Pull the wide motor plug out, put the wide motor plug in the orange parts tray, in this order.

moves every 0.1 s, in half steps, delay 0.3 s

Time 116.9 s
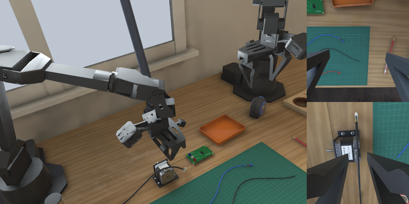C533 R497622366502600493549493413024 L562586391500600501588499547066

R527548516507498489500
R513532509
hold
hold
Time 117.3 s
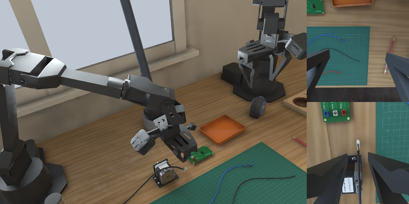C533 R505630371508600498550494414024 L562586391500600501588499547066

hold
R502504500500498498492
R502510498
R502516498
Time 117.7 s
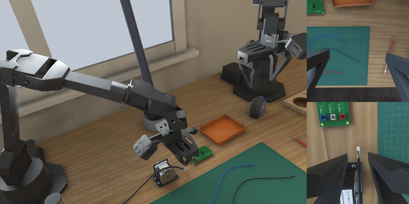C533 R506634371510600499550494414024 L562586391500600501588499547066

R502518496
R502520496
R502522496502500500500
R502524498
